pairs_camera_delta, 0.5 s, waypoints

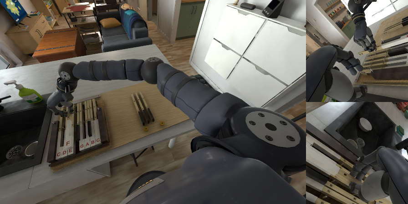R -403 51 538, -3 63 78, -92 29 -27, 7, tips 14 36 124, 23 58 125, 6 57 125, -10 43 55, -22 42 50. L -578 141 353, 25 28 93, -52 85 -11, 27, tips 15 -26 124, 24 -68 125, 6 -68 125, -10 -40 66, -21 -39 60. Base. Camera 1497, 0 -62 -79

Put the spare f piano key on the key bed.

R: position x=-4 y=+22 z=+28 rotation rx=+0.1 ry=-0.3 rz=+0.3 grip=-7 thumb thumb_x=+1 thumb_y=+12 thumb_z=-4 index index_x=-1 index_y=-4 index_z=-1 middle middle_x=-1 middle_y=-7 middle_z=-3 ring ring_x=+0 ring_y=-1 ring_z=+0 little little_x=+1 little_y=+0 little_z=+0 | L: position x=+1 y=-1 z=+0 thumb thumb_x=+0 thumb_y=+0 thumb_z=+0 index index_x=+0 index_y=+0 index_z=+0 middle middle_x=+0 middle_y=+0 middle_z=+0 ring ring_x=+0 ring_y=+0 ring_z=+0 little little_x=+0 little_y=+0 little_z=+0 | base forward=+0 left=+0 turn_left=+0.0
